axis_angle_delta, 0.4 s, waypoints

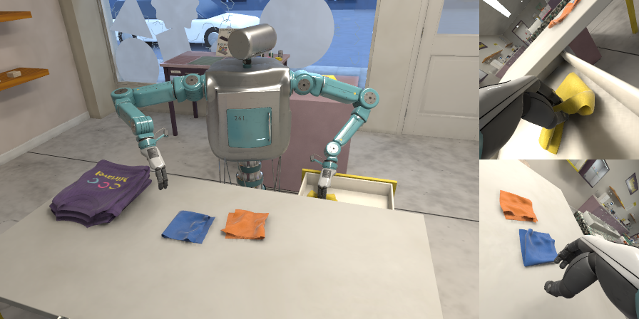R 471 -351 937, 0 0 -100, 91 41 0, 40, tips 15 19 124, 22 74 125, 4 74 125. L 333 301 723, 9 -4 -100, -93 36 -9, 2, tips 16 -39 124, 21 -56 125, 4 -56 124. Base. Camera 1570 -64 1618, -88 1 -48, 3 100 -4

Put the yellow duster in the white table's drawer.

right position: 0.0 0.0 0.0; gripper: 4.0; thumb: 0.0 0.0 0.0; index: 0.0 0.0 0.0; middle: 0.0 -0.1 0.0
left position: -0.2 0.2 -0.6; rotation: 0.29 0.96 -0.01 2.2; gripper: 0.0; thumb: 0.4 -3.2 -1.6; index: -0.1 2.2 -1.0; middle: 0.1 0.9 -0.5
base: 0.0 0.0 0.0
